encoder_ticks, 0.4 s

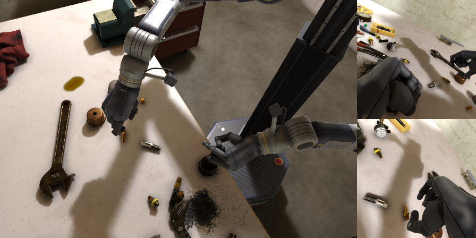R joints 76 64 -83 94 57 -62 11, 523 -363 84, 0 0 -100, 100 8 0, 15, tips 17 26 106, 17 67 107, 6 44 74, -10 40 66, -21 39 59. L joints 23 19 -68 100 18 -40 71, 453 -141 104, 0 -87 -50, -100 0 0, 0, tips 21 -44 80, 18 -48 125, 6 -44 75, -10 -40 66, -23 -39 59. Torso joints 655. Camera 796 -78 773, -47 -22 -86, -54 84 8
2912,2773,1108,3113,2701,1348,2168,15,17,26,106,17,67,107,6,44,74,-10,40,66,-21,39,59,2313,2270,1274,3188,2257,1590,2857,0,21,-44,80,18,-48,125,6,-44,75,-10,-40,66,-23,-39,59,655

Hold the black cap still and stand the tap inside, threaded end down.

2904,2728,1046,3128,2692,1398,2105,15,17,26,106,17,68,107,6,43,74,-11,40,66,-21,39,59,2312,2270,1275,3189,2256,1589,2859,0,21,-45,81,17,-48,124,6,-44,75,-10,-40,66,-22,-39,59,655
